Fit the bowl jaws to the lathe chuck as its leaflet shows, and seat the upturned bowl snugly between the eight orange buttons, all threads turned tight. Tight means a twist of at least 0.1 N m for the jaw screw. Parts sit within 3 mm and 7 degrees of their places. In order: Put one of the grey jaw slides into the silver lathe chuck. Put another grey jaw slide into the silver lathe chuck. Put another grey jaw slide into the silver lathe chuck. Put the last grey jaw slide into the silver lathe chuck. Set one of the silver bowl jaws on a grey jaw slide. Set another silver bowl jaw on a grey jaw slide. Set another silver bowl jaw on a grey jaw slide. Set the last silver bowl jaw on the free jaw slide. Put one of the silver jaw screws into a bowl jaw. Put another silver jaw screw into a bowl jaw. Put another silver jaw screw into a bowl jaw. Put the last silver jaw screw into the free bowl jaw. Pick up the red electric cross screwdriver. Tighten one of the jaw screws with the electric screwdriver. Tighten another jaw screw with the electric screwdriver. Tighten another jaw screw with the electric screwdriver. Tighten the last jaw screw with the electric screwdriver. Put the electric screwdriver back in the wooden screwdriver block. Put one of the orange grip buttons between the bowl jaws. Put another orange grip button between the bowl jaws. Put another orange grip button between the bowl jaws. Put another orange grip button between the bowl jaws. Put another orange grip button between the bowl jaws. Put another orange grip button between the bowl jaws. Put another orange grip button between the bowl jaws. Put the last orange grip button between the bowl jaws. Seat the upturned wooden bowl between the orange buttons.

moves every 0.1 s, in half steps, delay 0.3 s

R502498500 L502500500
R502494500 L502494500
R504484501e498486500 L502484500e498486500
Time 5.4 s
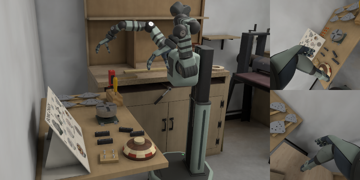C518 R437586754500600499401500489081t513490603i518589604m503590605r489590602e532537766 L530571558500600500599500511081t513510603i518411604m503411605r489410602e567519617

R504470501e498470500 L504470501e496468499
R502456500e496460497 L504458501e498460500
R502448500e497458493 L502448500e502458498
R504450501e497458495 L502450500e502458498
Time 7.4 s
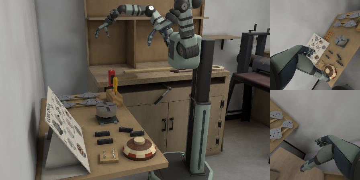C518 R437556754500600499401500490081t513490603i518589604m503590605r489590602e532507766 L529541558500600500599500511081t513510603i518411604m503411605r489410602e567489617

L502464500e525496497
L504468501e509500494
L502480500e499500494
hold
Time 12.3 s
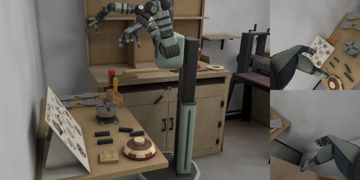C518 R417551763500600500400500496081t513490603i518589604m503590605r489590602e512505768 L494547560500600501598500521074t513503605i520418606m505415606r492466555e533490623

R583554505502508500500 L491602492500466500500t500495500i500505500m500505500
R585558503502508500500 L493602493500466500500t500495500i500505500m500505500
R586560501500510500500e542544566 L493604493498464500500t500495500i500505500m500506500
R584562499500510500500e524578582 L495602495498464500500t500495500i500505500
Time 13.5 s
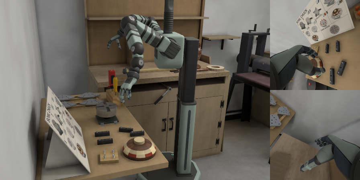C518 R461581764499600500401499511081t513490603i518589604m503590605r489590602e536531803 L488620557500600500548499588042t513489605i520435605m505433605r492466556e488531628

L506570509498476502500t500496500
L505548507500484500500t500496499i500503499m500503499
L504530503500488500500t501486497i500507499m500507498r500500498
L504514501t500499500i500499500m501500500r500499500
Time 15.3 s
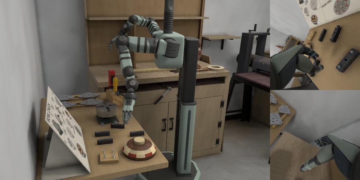C518 R462582764500600501401500512081t513490603i518589604m503590605r489590602e536531803 L489647560500600500518500598028t513481604i520441606m505440606r492466556e482552634

L495500505500498500500
L487500512500496500500e502492511
L477500524500494500500e504476509
L466500534500492500500e507464507
L462500537500490502500e507466507
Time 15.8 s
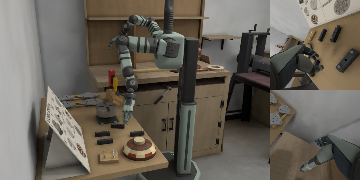C518 R462582764500600501401500512081t513490603i518589604m503590605r489590602e536531803 L488647560500600500518500598028t513481604i520441606m505440606r492466556e482552635

L462500535500492502500e506474509
L472502527502494500500e504484503
L482502517502496500500e502490500
L494500507e502492502
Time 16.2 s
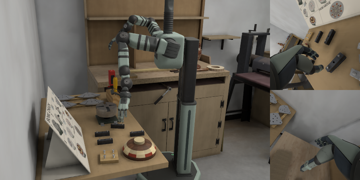C518 R462581764500600501401500512081t513490603i518589604m503590605r489590602e536531803 L480647568500600500511500599028t513481604i520441606m505440606r492466556e484544637

hold
L502500498500500500500
hold
hold
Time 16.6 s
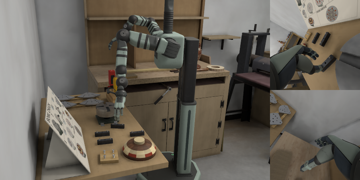C518 R462582764500600501401500512081t513490603i518589604m503590605r489590602e536531803 L476647572500600500509500600028t513481604i520441606m505440606r492466556e484542637

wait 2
L502510498
L502524498
L502538498
L502544500
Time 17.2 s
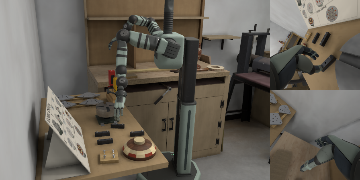C518 R462582764500600501401500512081t513490603i518589604m503590605r489590602e536531803 L476648572500600500509500600028t513481604i520441606m505440606r492466556e484543637

L500538500
L500526498500500500500
L502512498
hold
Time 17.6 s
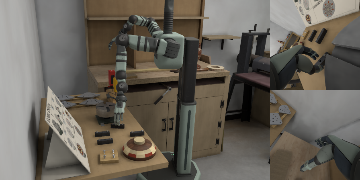C518 R462582764500600501401500512081t513490603i518589604m503590605r489590602e536531803 L476656572500600500508500600028t513481604i520441606m505440606r492466556e483549636

hold
Lt500496500i500505500m500504500
L502500498t500495500i500506500m500506500
Lt500495500i500507500
Lt500495500i500507500m500506500
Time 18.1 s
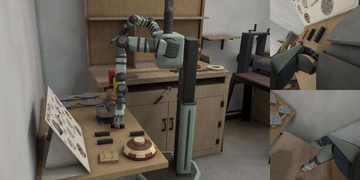C518 R462582764500600501401500512081t513490603i518589604m503590605r489590602e536531803 L476658572500600500508500600028t513481604i520441606m505440606r492466556e482552635

Lt500496500i500507500m500506500
Lt500496500i500501499m500506500
Lt500501500
Lt500493498i499506498m500503498r500500499
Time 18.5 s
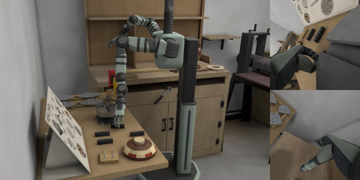C518 R462582764500600501401500512081t513490603i518589604m503590605r489590602e536531803 L476658572500600500508500600017t513476604i520447606m505446606r492466556e482552635

Lt501487496i499510498m500506497r500500497
Lt502481494i498511497m500508496
hold
Li498510496m499508496r500500498
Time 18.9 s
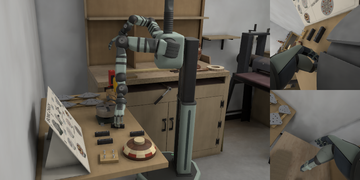C518 R462582764500600501401500512081t513490603i518589604m503590605r489590602e536531803 L476658572500600500508500600013t513475605i520450605m505450606r492466555e482552635

Lr500500498
Lr500500498
hold
L502498500r500500498
L502492500
L502486498
L504478499500498500500m500507497r500499498
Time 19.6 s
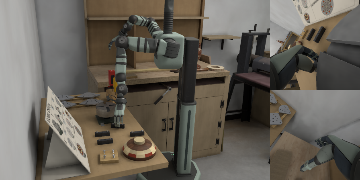C518 R462582764500600501401500512081t513490603i518589604m503590605r489590602e536531803 L476658572500600500508500600011t513474605i520451606m505451605r492466551e482552635

L511470506500494500500
L523462519498488500500e509458508
L536460534498478498500e513444498
L549462551500468498500r500499499e516440499
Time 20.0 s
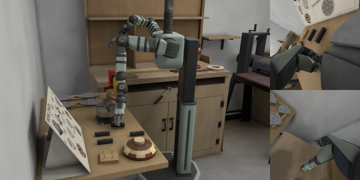C518 R462582764500600501401500512081t513490603i518589604m503590605r489590602e536531803 L476656572500600500508500600011t513474605i520451606m505451605r492466549e483549635

L550464565500458498500e518442500
L545460577501448496500e523442515
L532460582501444496500e525444509
L512460588501442494500e522454492
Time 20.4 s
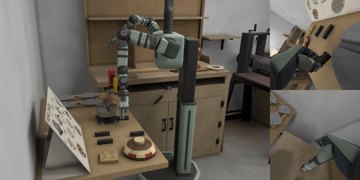C518 R462582764500600501401500512081t513490603i518589604m503590605r489590602e536531803 L484648580501600500492500600011t513474605i520451606m505450605r492465548e485538637

L491464582501446496500
L480472569501454496500
L477484552503464496500
L481492535502478498500
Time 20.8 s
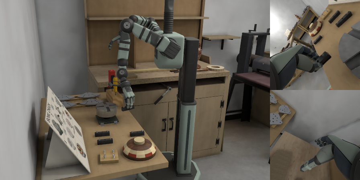C518 R462582764500600501401500512081t513490603i518589604m503590605r489590602e536531803 L490639598504600501452501588011t513474605i520451606m505450605r492464547e491525637

L490498518502488500500
L497500505
L500502500
hold
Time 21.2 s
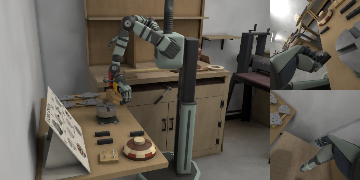C518 R462582764500600501401500512081t513490603i518589604m503590605r489590602e536531803 L485635611506600503430502571011t513474605i520451606m505450605r492464547e492523637

hold
hold
hold
hold
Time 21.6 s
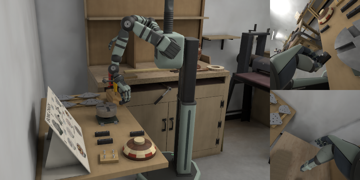C518 R462582764500600501401500512081t513490603i518589604m503590605r489590602e536531803 L485635612506600504429501570011t513474605i520451606m505450605r492464547e492523637

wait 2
L501498496
L497500493498498502500
L495502493
L493502493498498502500
L493502493497498504500
L495500493497498504500
L495500493
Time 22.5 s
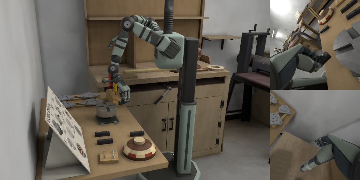C518 R462582764500600501401500512081t513490603i518589604m503590605r489590602e536531803 L484636611505600503428502569011t513474605i520451606m505450605r492464547e491524637

L493500493500498500500
L493500493
L495502495
L498506498
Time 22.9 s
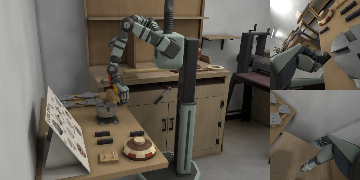C518 R462582764500600501401500512081t513490603i518589604m503590605r489590602e536531803 L482636609503600501427502568011t513474605i520451606m505450605r492464547e491525636

L500508500500502502500
L500506500500506502500
L502502502500516502500
L502500502500526502500
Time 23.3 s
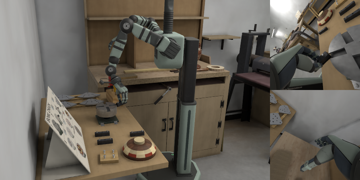C518 R462582764500600501401500512081t513490603i518589604m503590605r489590602e536531803 L480637609504600501427502568011t513474605i520451606m505450605r492464547e490526636

L502498498499532504500
L504498493499532504500
L502498490500532502500i498512496m499506497e502496500
L502498488500530502500e500496490
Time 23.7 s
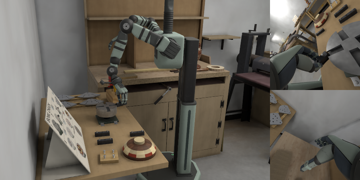C518 R462582764500600501401500512081t513490603i518589604m503590605r489590602e536531803 L480638609502600501435501576011t513474605i520451606m505450605r492464547e490527640

L503500486499526504500e500498490
L500500488499522504500e500498492
L498498489499518504500
L496496491
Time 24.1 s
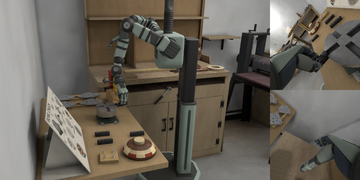C518 R462582764500600501401500512081t513490603i518589604m503590605r489590602e536531803 L480638608500600500455500590011t514474605i520450606m505450605r492464547e491525641

L495498493500502502500
L493498493
L491498492
L491498494
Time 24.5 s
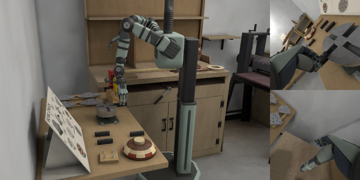C518 R462582764500600501401500512081t513490603i518589604m503590605r489590602e536531803 L479638605497600499467500594011t513474605i520451606m505450606r492464547e491525640

hold
hold
Lt502485495i498510496m500505498
Lt501494498i499504498m500502499
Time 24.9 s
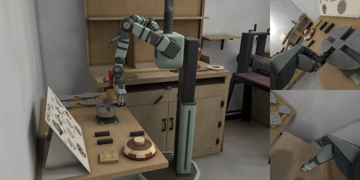C518 R462582764500600501401500512081t513490603i518589604m503590605r489590602e536531803 L477638604497600499467500594011t513474605i520451606m505450606r492464547e491525639

Lt500501500i500499500m500499500
hold
Li500499500m500499500
Lt500501500i500499500m500499500
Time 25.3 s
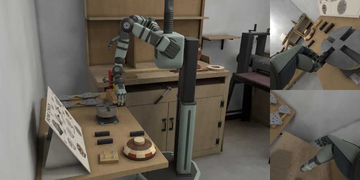C518 R462582764500600501401500512081t513490603i518589604m503590605r489590602e536531803 L477638604497600499467500594012t513475605i520451606m505450606r492464547e491526639

Lt500502500i500498500m500498500
Lt500506500i500494500m500494500r500501502
Lt500507500i500491500m500492500r500501504
Lt500504500r500501504
Lt500500499i500496499r500501505
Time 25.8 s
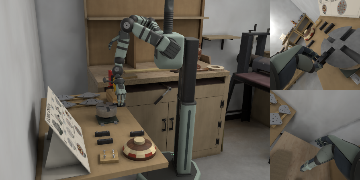C518 R462582764500600501401500512081t513490603i518589604m503590605r489590602e536531803 L477638604497600499467500594017t512477605i520448606m505447606r492464547e491525639

Lr500501505
Lt500499500
L508500500
L518502504500502498500
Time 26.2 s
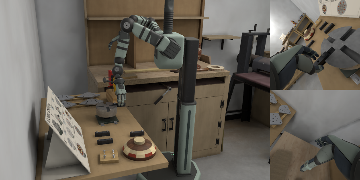C518 R462582764500600501401500512081t513490603i518589604m503590605r489590602e536531803 L477638604497600499467500594029t512482604i520440605m505440606r492466552e491525639

L531502508
L542502513501502496500
L545502509
L541504500502502498500
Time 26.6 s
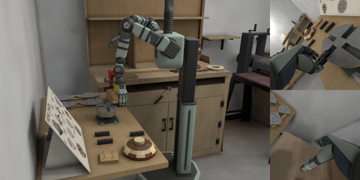C518 R462582764500600501401500512081t513490603i518589604m503590605r489590602e536531803 L479639605498600499468500595029t512481605i520440605m505440606r492466555e491525640

L526502485502502498500
L512500474
L495500474
L483500484
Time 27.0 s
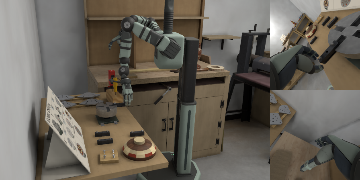C518 R462582764500600500401500512081t513490603i518589604m503590605r489590602e536531803 L488639607500600500469500595029t512481605i520440605m505440606r492466555e491525641

L478500489t501500500
L479500492
L483500492t503500500
L491500494
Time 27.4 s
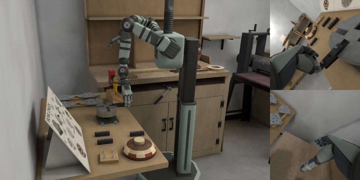C518 R462582764500600501401500512081t513490603i518589604m503590605r489590602e536531803 L485639602500600500469500595029t511481605i520440605m505440606r492466555e491525637

hold
L504500499
L510498502
L516498503
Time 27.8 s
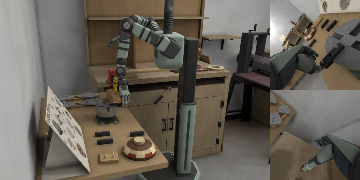C518 R462582764500600501401500512081t513490603i518589604m503590605r489590602e536531803 L483639601500600500469500595029t512481605i520440605m505440606r492466555e491525637

L512500500t500499500
L506500499
Lt499500500
hold
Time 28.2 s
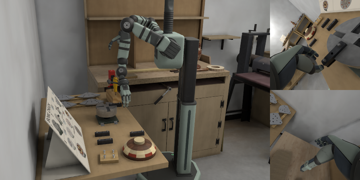C518 R462582764500600501401500512081t513490603i518589604m503590605r489590602e536531803 L485639602500600500469500595029t513482605i520440605m505440606r492466555e491525637

hold
L502488498
L502474498
L502456498
L502442498
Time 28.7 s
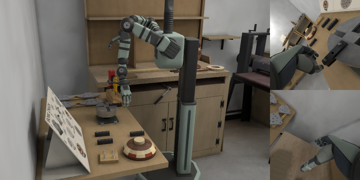C518 R462582764500600501401500512081t513490603i518589604m503590605r489590602e536531803 L485639602500600500469500595029t513481605i520440605m505440606r492466555e491525637

L504450499
L504468499
L500484498
hold
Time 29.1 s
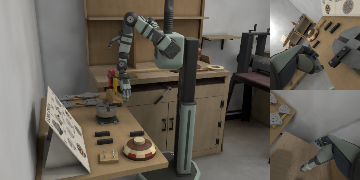C518 R462582764500600501401500512081t513490603i518589604m503590605r489590602e536531803 L485629602500600500470500595029t513481605i520440605m505440606r492466555e496517638

hold
hold
B501501499
B504506490
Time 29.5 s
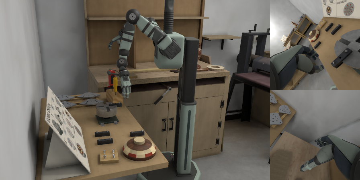C518 R462582764500600501401500512081t513490603i518589604m503590605r489590602e536531803 L485626602500600500469500595029t513481605i520440605m505440606r492466555e499513638

B509514473
R499498494500500500500 B514523456
B519530445
B521532442
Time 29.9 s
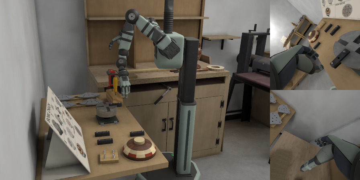C518 R463582765500600500401500514081t513490603i518589604m503590605r489590602e536531802 L482625603500600500472500596029t513481605i520440605m505440606r492466555e498513638

B519529446
B514523457
B508514474
hold
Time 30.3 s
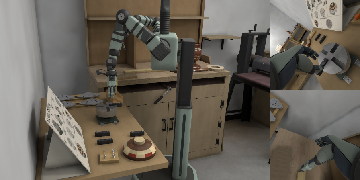C518 R469581767500600501405500530081t513490603i518589604m503590605r489590602e547530793 L461626604500600500488500599029t513481605i520440605m505440606r492466555e484513637

hold
hold
hold
hold
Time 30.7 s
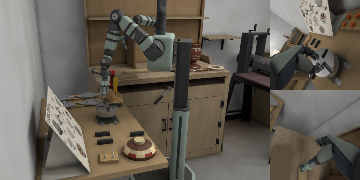C518 R473581769500600500407500536081t513490603i518589604m503590605r489590602e554531788 L454626607500600500494500600029t513481605i520440605m505440606r492466555e477513638

hold
hold
hold
hold
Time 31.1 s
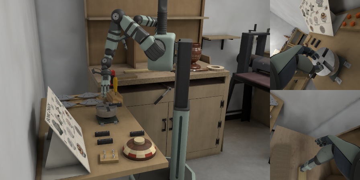C518 R472582769500600500407500536081t513490603i518589604m503590605r489590602e554531788 L454626607500600500494500600029t513481605i520440605m505440606r492466555e477513638

R504498499
R501498496 L502502492
L502504482
R501498496 L503506464500498500500
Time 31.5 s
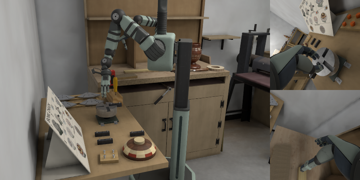C518 R473582770500600500407500536081t513490603i518589604m503590605r489590602e554531788 L454626607500600500494500600029t513481605i520440605m505440606r492466555e477513638

L505510444500496500500
L508516422500494500500
L510522402500494500500
L508528391500494500500
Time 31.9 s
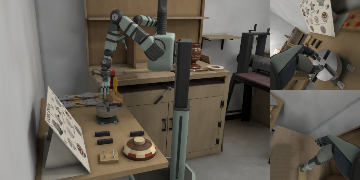C518 R473582770500600500407500536081t513490603i518589604m503590605r489590602e554531788 L454627602500600500493500600029t513481605i520440605m505440606r492466555e475514636

L508534389500494500500
L510538390500492500500
L510544394500492500500
L508544400500494500500
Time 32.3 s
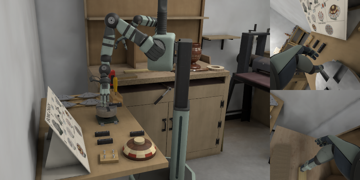C518 R473582769500600500407500536081t513490603i518589604m503590605r489590602e554531788 L456633577500600500488500599029t513481605i520440605m505440606r492466555e467520619

L507540416500496502500
L507534434500496502500
L505522456
L503512476
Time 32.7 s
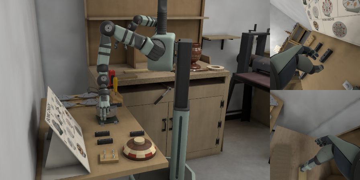C518 R473581769500600500407500536081t513490603i518589604m503590605r489590602e554531788 L457642557500600500483500599029t513481605i520440605m505440606r492466555e463528607

L502504490
hold
L502498500
hold
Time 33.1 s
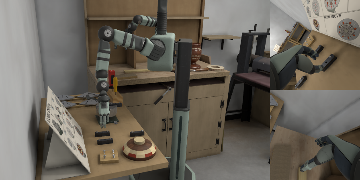C518 R473581769500600500407500536081t513490603i518589604m503590605r489590602e554531788 L458647548500600500482500598029t513481605i520440605m505440606r492466555e462535599

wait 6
L504498501
hold
hold
L500506500500498500500
L500516500
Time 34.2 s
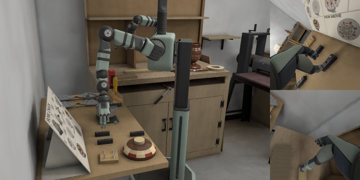C518 R473581769500600500407500536081t513490603i518589604m503590605r489590602e554531788 L458647549500600500482500598029t513481605i520440605m505440606r492466555e462535599

L498526498500498500500
L498536500500496500500
L498538500
L500532500
